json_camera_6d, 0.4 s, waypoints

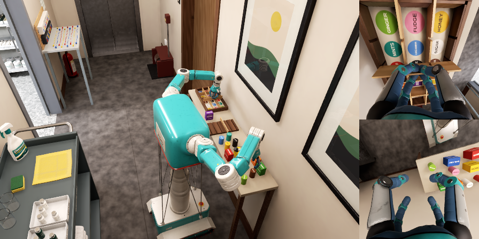R 385 240 1488, 1 77 64, 72 -46 53, 59, tips 0 -36 123, 36 0 123, 0 36 123, -36 0 123. L 287 -191 2311, -13 74 66, -52 51 -69, 2, tips 0 7 121, 8 0 123, 0 -8 122, -8 0 122. Base. Camera 2276, -1 -76 -65
{"right": {"position": [0.385, 0.240, 1.488], "rotation": [-0.699, -0.454, 0.553, 0.715, -0.455, 0.530], "gripper": 0.059, "thumb": [0.000, -0.036, 0.123], "index": [0.036, 0.000, 0.123], "middle": [0.000, 0.036, 0.123], "ring": [-0.036, 0.000, 0.123]}, "left": {"position": [0.287, -0.191, 2.311], "rotation": [0.846, 0.429, -0.318, -0.517, 0.513, -0.685], "gripper": 0.002, "thumb": [0.000, 0.007, 0.121], "index": [0.008, 0.000, 0.123], "middle": [0.000, -0.008, 0.122], "ring": [-0.008, 0.000, 0.122]}, "base": [0.000, 0.000, 0.000]}

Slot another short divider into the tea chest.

{"right": {"position": [0.385, 0.240, 1.488], "rotation": [-0.699, -0.454, 0.553, 0.715, -0.455, 0.531], "gripper": 0.060, "thumb": [0.000, -0.036, 0.122], "index": [0.037, 0.000, 0.123], "middle": [0.000, 0.037, 0.123], "ring": [-0.037, 0.000, 0.123]}, "left": {"position": [0.286, -0.187, 2.310], "rotation": [0.838, 0.437, -0.327, -0.530, 0.508, -0.679], "gripper": 0.000, "thumb": [0.000, -0.015, 0.104], "index": [-0.028, -0.001, 0.086], "middle": [0.000, 0.027, 0.088], "ring": [0.027, -0.001, 0.087]}, "base": [0.000, 0.000, 0.000]}
